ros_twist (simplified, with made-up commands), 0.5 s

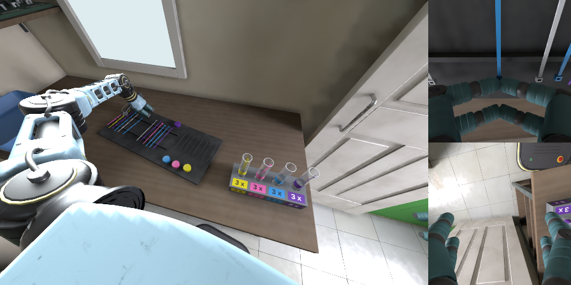R 327 -384 251, 0 0 -100, 0 100 0, 112, tips 19 -66 131, 19 66 131, -19 66 131, -19 -66 131. L 491 627 24, 25 -1 -97, 3 100 0, 0, tips 19 6 109, 19 -7 110, -19 -6 108, -19 6 109. Base. Head 26 53. Camera 119 33 565, 53 26 -80, 44 -90 0

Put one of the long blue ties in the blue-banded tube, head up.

right_twist: {linear: {x: 0.000, y: 0.000, z: 0.000}, angular: {x: 0.00, y: 0.00, z: 0.00}}
right_gripper: {position: 0.112}
right_thumb: {thumb_x: 0.000, thumb_y: 0.000, thumb_z: 0.000}
right_index: {index_x: 0.000, index_y: 0.000, index_z: 0.000}
right_middle: {middle_x: 0.000, middle_y: 0.000, middle_z: 0.000}
right_ring: {ring_x: 0.000, ring_y: 0.000, ring_z: 0.000}
left_twist: {linear: {x: -0.021, y: -0.143, z: 0.133}, angular: {x: -0.17, y: 0.07, z: -0.34}}
left_gripper: {position: 0.000}
left_thumb: {thumb_x: 0.000, thumb_y: 0.000, thumb_z: 0.000}
left_index: {index_x: 0.000, index_y: 0.000, index_z: 0.000}
left_middle: {middle_x: 0.000, middle_y: 0.000, middle_z: 0.000}
left_ring: {ring_x: 0.000, ring_y: 0.000, ring_z: 0.000}
cmd_vel: {linear: {x: 0.000, y: 0.000}, angular: {z: 0.000}}
head: {pan: 0.00, tilt: 0.00}
